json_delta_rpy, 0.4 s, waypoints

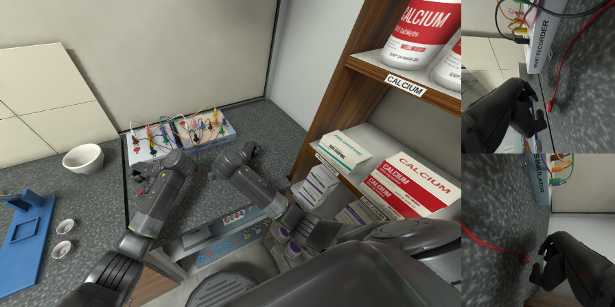R 446 -298 32, -14 -72 -68, 96 -26 8, 9, tips 18 29 107, 17 65 108, 7 43 74, -10 40 66, -22 39 59. L 490 149 30, -20 71 -68, -94 -34 -8, 9, tips 18 -30 106, 18 -64 108, 7 -44 74, -10 -40 66, -21 -39 60. Base. Camera 67 -31 571, 62 -25 -74, -37 -93 0

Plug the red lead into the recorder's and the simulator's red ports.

{"right": {"position": {"x": -1.9, "y": -0.4, "z": -11.2}, "rotation": {"roll": -0.5, "pitch": 0.4, "yaw": -0.1}, "grip": 0.11, "thumb": {"thumb_x": 0.0, "thumb_y": -0.1, "thumb_z": 0.0}, "index": {"index_x": -0.1, "index_y": -0.2, "index_z": 0.0}, "middle": {"middle_x": 0.0, "middle_y": 0.1, "middle_z": 0.2}, "ring": {"ring_x": -0.1, "ring_y": 0.0, "ring_z": -0.4}, "little": {"little_x": 0.5, "little_y": 0.2, "little_z": -0.3}}, "left": {"position": {"x": -2.3, "y": 0.4, "z": -8.1}, "rotation": {"roll": 0.6, "pitch": 1.0, "yaw": 1.0}, "thumb": {"thumb_x": 0.5, "thumb_y": 0.5, "thumb_z": 0.0}, "index": {"index_x": -0.1, "index_y": -0.6, "index_z": -0.1}, "middle": {"middle_x": -0.8, "middle_y": -0.2, "middle_z": -0.3}, "ring": {"ring_x": 0.0, "ring_y": -0.1, "ring_z": -0.2}, "little": {"little_x": 0.3, "little_y": 0.1, "little_z": 0.0}}}
